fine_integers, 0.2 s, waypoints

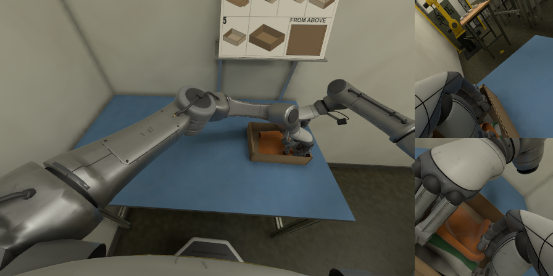R 666 -344 865, 9 8 -99, -4 100 7, 28, tips 15 28 134, 25 72 135, 6 72 135, -11 73 131. L 546 -340 854, 4 -4 -100, 3 100 -3, 32, tips 15 -26 134, 25 -74 135, 6 -75 135, -11 -75 131. Base. Head 5 50. Camera 133 3 1412, 64 6 -77, 9 -100 0
66577,-34390,86475,-513,30515,1127,2770,1491,2841,13423,2512,7217,13513,615,7245,13510,-1127,7315,13148,54629,-34027,85407,500,31021,-553,3194,1458,-2647,13437,2485,-7449,13532,649,-7472,13539,-1117,-7516,13140,0,0,0,864,8713

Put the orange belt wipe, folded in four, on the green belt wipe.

66702,-34494,87931,-529,30525,1133,2764,1484,2854,13423,2493,7272,13489,614,7241,13513,-1124,7340,13086,54457,-33989,86966,502,31033,-554,3214,1440,-2600,13405,2499,-7462,13565,645,-7470,13543,-1114,-7522,13137,2,-8,0,865,8707
